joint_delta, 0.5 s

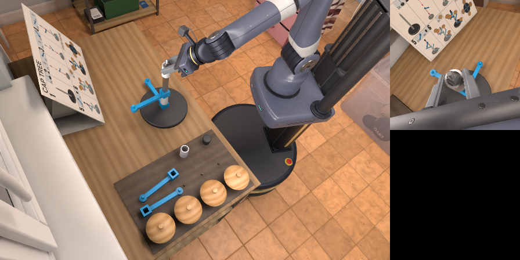R joints -11 22 101 125 -31 78, 569 1 257, 63 -31 -71, -43 -90 1, 29. Torso joints 457. Base. Camera 707 644 1005, -21 -45 -87, -97 20 13

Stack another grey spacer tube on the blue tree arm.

R501598543248558782490 B500500500
